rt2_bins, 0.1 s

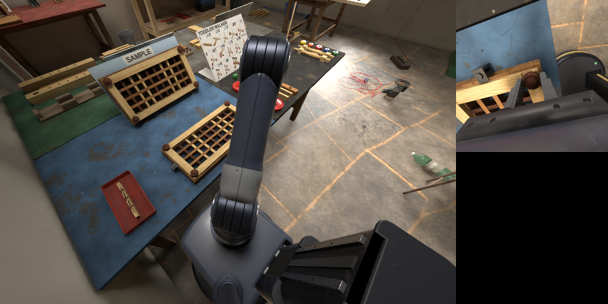R 315 -447 58, 0 1 -100, -100 -3 0, 33. Base. Head -46 56. Camera -10 100 664, 39 -41 -83, -72 -69 0

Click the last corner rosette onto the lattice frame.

0 128 128 129 128 126 128 144 128 128 128 128 128
